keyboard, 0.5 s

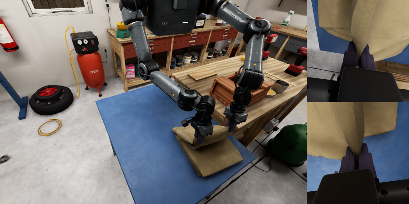R 247 600 400, 6 99 -15, 39 -17 -91, 10. L 438 599 480, 6 99 -15, -39 17 91, 9. Base. Camera 747, 3 66 75, 100 -4 0

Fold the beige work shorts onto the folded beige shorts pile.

R> d5 f10 s12 i1 x4 L> d6 f11 s12 i1 j1 x4
